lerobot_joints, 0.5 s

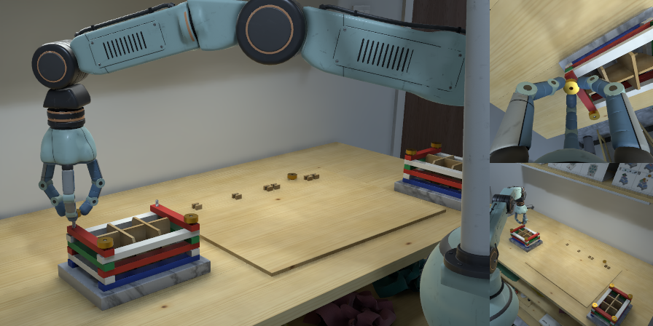R joints -38 67 36 -3 73 -170, 548 429 127, 0 0 -100, -88 -48 1, 22, tips 0 -20 146, 16 10 145, -15 9 145. Torso joints 308. Base. Camera -402 884 514, 71 -64 -28, -66 -75 1
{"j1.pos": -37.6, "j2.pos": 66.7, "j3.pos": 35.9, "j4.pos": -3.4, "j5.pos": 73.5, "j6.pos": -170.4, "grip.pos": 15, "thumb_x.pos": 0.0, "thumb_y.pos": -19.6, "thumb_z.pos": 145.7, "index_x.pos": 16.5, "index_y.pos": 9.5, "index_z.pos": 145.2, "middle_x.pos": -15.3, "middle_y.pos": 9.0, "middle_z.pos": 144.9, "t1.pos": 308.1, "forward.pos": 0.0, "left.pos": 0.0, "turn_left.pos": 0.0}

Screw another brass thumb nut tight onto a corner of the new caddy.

{"j1.pos": -37.5, "j2.pos": 67.1, "j3.pos": 35.9, "j4.pos": -3.4, "j5.pos": 73.1, "j6.pos": -170.8, "grip.pos": 5, "thumb_x.pos": 0.0, "thumb_y.pos": -15.5, "thumb_z.pos": 144.3, "index_x.pos": 10.6, "index_y.pos": 5.6, "index_z.pos": 142.3, "middle_x.pos": -12.3, "middle_y.pos": 7.0, "middle_z.pos": 143.9, "t1.pos": 308.1, "forward.pos": 0.0, "left.pos": 0.0, "turn_left.pos": 0.0}
